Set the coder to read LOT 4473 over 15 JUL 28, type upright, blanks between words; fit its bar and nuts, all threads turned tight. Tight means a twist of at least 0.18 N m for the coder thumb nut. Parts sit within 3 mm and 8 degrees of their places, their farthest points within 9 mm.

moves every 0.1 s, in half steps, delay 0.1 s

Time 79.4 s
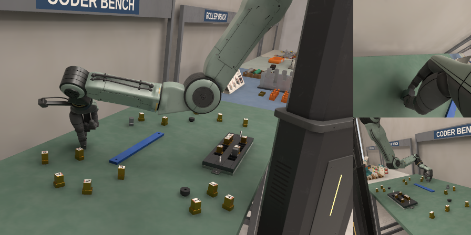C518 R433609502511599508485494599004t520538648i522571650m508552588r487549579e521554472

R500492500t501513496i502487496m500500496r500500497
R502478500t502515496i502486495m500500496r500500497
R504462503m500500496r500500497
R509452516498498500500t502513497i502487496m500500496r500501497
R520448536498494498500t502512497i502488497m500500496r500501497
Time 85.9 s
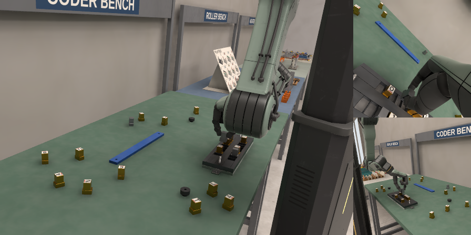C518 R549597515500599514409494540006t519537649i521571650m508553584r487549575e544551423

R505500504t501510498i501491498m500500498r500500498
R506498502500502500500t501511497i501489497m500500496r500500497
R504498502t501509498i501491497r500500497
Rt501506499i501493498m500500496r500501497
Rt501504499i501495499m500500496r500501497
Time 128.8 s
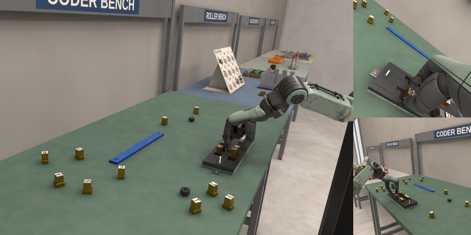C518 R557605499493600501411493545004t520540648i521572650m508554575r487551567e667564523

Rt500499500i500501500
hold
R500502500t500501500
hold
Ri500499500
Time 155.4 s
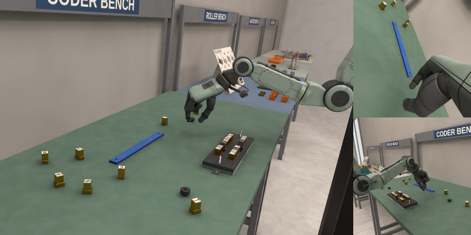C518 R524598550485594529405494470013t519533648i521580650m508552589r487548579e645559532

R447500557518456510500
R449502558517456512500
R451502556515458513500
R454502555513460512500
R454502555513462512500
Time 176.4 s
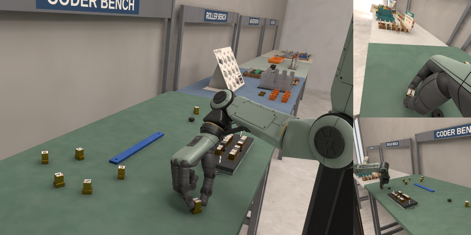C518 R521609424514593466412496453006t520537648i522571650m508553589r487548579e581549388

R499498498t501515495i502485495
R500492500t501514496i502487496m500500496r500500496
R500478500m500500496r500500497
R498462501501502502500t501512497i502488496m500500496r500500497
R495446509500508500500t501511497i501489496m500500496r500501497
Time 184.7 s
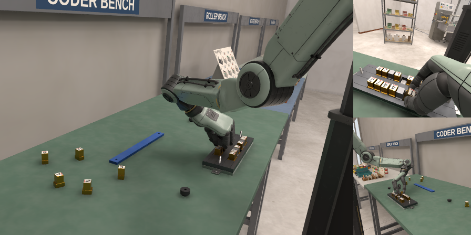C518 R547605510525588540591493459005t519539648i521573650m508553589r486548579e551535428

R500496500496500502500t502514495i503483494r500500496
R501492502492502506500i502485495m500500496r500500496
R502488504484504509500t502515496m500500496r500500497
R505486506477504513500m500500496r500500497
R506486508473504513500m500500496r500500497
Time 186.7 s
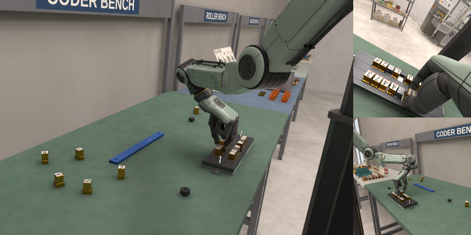C518 R548604511508599510589497454004t520539648i521571650m508554576r487551567e552528441

R500516500t499500500i500499500
R500510500t500499500i499500500
R500504500
hold
hold
R500500500t500497500i500502499
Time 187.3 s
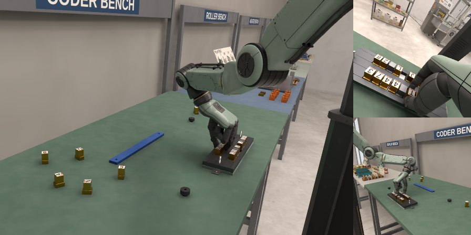C518 R548607511508599510589497454006t519538648i521573650m508554576r487551567e552527442

R500498500t500493500i499507499m500500502r500499503
Rt500492500i499508499m500496505r500499506
R500496500t500497500i499505500m500500506r500499506
R500490500m500498506r500499507
R499480498m500501508r500499506
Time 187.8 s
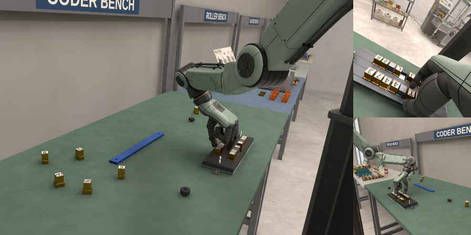C518 R548606511508599510589497454016t519531648i520580649m508552581r487550573e552527442

R487466495502490499500r500499505
R471456494502476499500
R452468491502464499500m500500503r500499501
R438486489501454497500
R429496489501446497500
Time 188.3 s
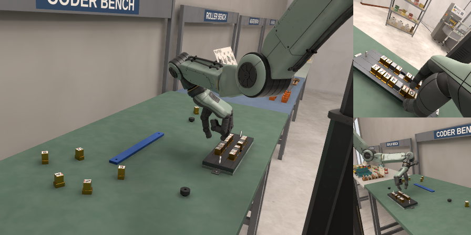C518 R540598510506599513596498474015t519532648i520580650m508552589r487548579e552532435

R426498488502444499500
R427500485503444501500
R427500485503444501500
R427500485503444501500
R427500485503444503500
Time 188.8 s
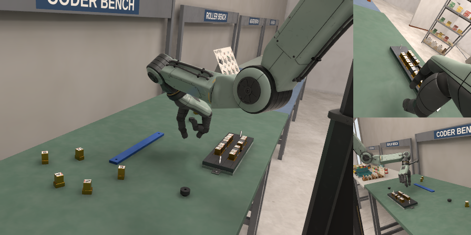C518 R519597506499599516596496527015t519532648i520580650m508552590r487548579e549537423

R426500483503446503500
R426502483503446503500
R426500483503444503500
R426500483503444503500
R426500483502444504500
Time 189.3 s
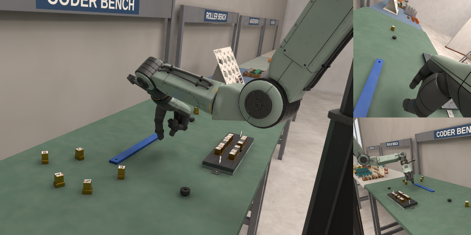C518 R498597502490598515569496572015t519532648i520580650m508552590r487548579e551541413

R425500481502444504500
R425500481502444504500
R425502480500444504500
R427500481500446504500
R427500481500446504500
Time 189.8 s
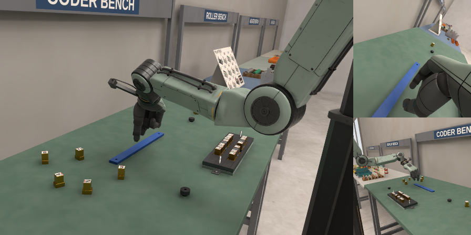C518 R477598496482598508522496597015t519532648i520580650m508552590r487548579e553543408

R425500480501444506500
R425500480501444506500
R426500479500444504500
R426500477498444505500
R426500477498446505500
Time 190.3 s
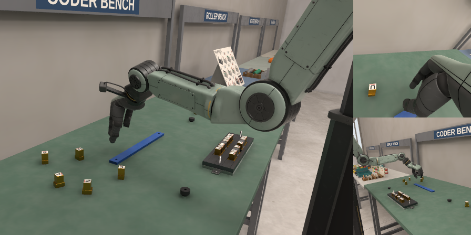C518 R456598489478598498469495595015t519532648i520580650m508552590r487548579e551542410

R429500480497448503500
R436500481497452503500
R444504484497458503500
R458518486497468503500
R471528489497478503500
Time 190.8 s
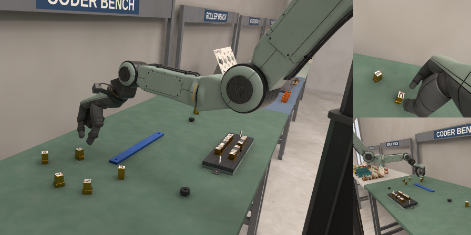C518 R438599483480597487431495572015t519532648i520580650m508552590r487548579e541536418

R486522493
hold
hold
R501498502
R501500502500500500500
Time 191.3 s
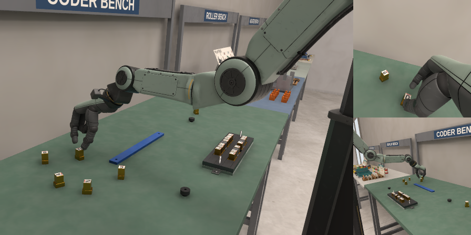C518 R435602482480597485426495567015t519532648i520580650m508552590r487548579e538533421

R500506500500498500500
R499512498
R499518498t500504500i500497500
R499524498i501493501
R500524500i500497500
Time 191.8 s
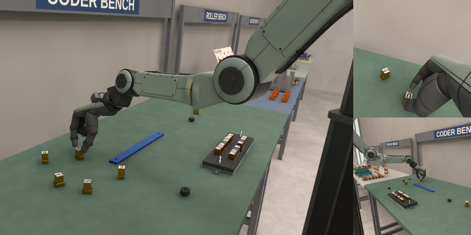C518 R435606482480597485425495566012t519534648i520579650m508552590r487548579e537532422

R500520500t500503500i500496500
R500512500i500496500
Rt500503500
Rt500503500i500498500
Ri501496498m500500499
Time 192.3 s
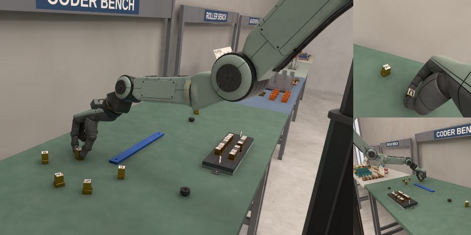C518 R435609482480597485425495566006t519538648i521573651m508552590r487548579e536531423

R502498499t501508498i502490497m500500497r500500497
R500492500t501512496i502486495m500499496r500500496
R500478500t502514496m500500496
R503462501m500500496r500500496
R512446501500504500500t501515496i502486496m500500496
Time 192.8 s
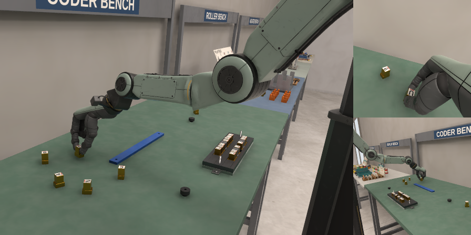C518 R435606482480597485425495566003t519539648i521570649m508552585r487548576e537532422

R522436505500514500500m500500496r500500497
R548452509500530500500m500500496r500501497
R570476514500544500500t502512496i502488496m500500496r500501497
R585492518500554500500t502509497i501491497m500500496r500501497
R588498519500556500500t502507498i501493498r500501497
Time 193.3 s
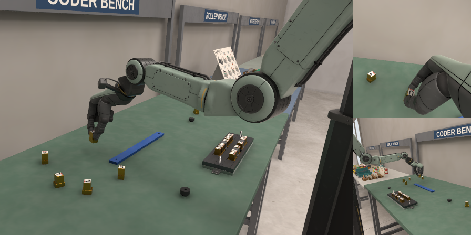C518 R447594485476597491445495584003t519539648i521571650m508552579r487549570e547539414

R588502519499556498500t502506498i501495498m500501498
R587502522501558497500m500502499r500502499
R587500522501558497500i501494498
R588500519501558497500t501510497i501491497
R588502519501558497500t501514496i502486495
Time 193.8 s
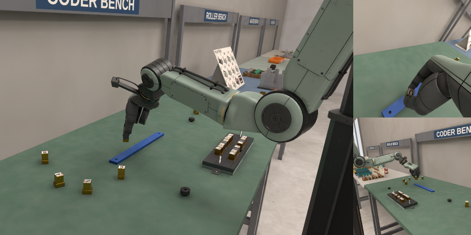C518 R472594491475597504497495600005t520539648i521571650m509554576r487551568e558545405

R586502520500556500500t501515496i502485495
R586502520500556500500t502515496
R586502520501558497500m500500499
R586500520500558496500
R587500522499558498500
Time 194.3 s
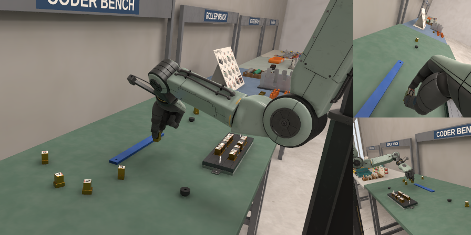C518 R496594497480597517549495587004t520540648i521571650m509554576r487552568e562546403

R587502522499558498500t502513497i502487496r499500499
R587502522499558498500
R584500521499558498500t502512496i502488496
R585500523498558496500t502510497i502489497
R585500523498556496500t501508497i501491497
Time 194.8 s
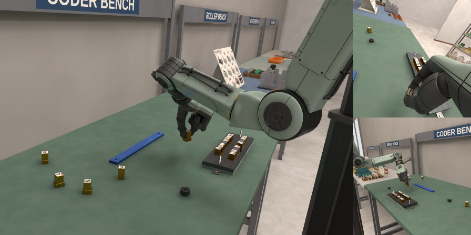C518 R520595503491597524587495549004t520539648i521571650m509554575r486552567e560545407

R585500523499558498500t501508498i501492498
R585500523499558498500t501507498
R585500523499556498500t501509498
R583498523499556498500
R581498522499554498500t501508498
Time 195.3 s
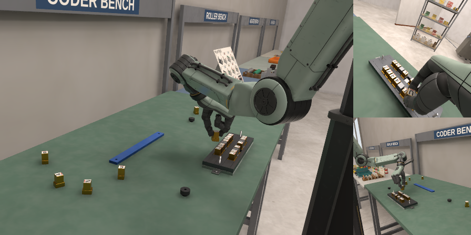C518 R544595509505597525600495498004t520539648i521571650m509554575r486552567e558541419

R573500519499548498500t501507498i501493497
R560502516499540498500t501506499i501494498
R547508511500532500500m500500501r500500501
R535514508500524500500t501508498i501492498
R520510504t501510497i501490497
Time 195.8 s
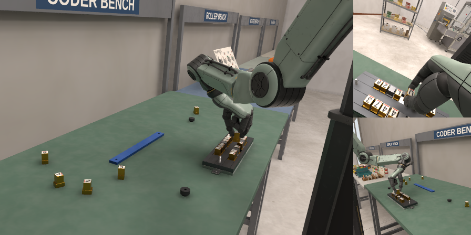C518 R562597513515597520590495458005t520539649i521572650m509554576r486552568e560535433

R505502502500504500500
Rt501508498i501491498
Rr500500499
R500502500t501507498i501492498
R500512500t501506499i501493498
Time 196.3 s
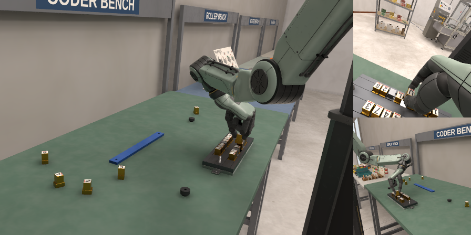C518 R563597514515597520590495456004t520539648i521571651m509554576r486552567e560535434

R499522498499502503500t501504499i501495499m500500501r501500502
R499524498499504503500t501503499i501496499m500499503r501499503
R500524500i500497499m500499504r500498504
R500520500t500502499i500498499m499499505r500498504
R501518497t500502500m500500502
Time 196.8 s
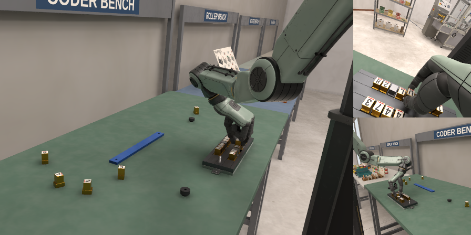C518 R563603514515597519589496454005t520538648i521572651m509553580r486550571e559534436

R499516498t500501500i500499500m500500499r500501499
R500514500t500499500i501500500r500501497
Rm500500498
Rt500499500i500501500
hold
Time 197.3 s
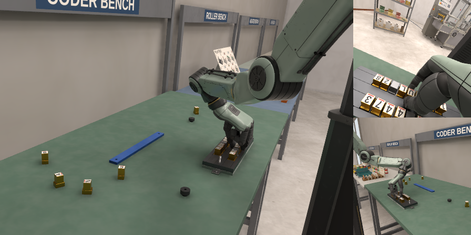C518 R563606514515597519589496454007t520537648i522573651m508553579r486550570e559533437

hold
Rt501501500
hold
Rt500498500i499503500
Rt500495500i499508499m500500502r500499503
R500498500i499506499r500499506
R500496500t500497500m500497505r500499507
